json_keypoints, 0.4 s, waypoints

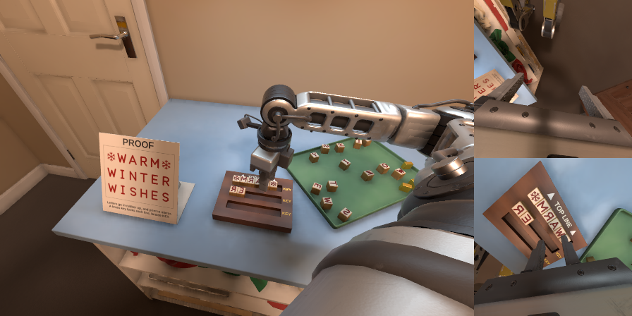R 337 -323 69, 0 0 -100, 35 -94 0, 32. L 283 189 277, 0 0 -100, 0 100 0, 110. Base. Head -37 43. Camera 106 -50 473, 58 -44 -68, -61 -79 0
{"right": {"points": [336.9, -322.7, 189.2, 328.1, -298.5, 69.2, 346.5, -347.1, 69.3]}, "left": {"points": [283.5, 189.3, 397.0, 283.3, 254.2, 276.9, 283.3, 124.2, 277.1]}, "base": [0.0, 0.0, 0.000], "head": [-0.653, 0.751]}

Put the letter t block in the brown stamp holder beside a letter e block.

{"right": {"points": [285.3, -411.7, 189.4, 291.3, -385.8, 69.6, 279.1, -436.3, 69.3]}, "left": {"points": [283.4, 189.3, 397.0, 283.3, 254.2, 277.0, 283.3, 124.2, 277.1]}}
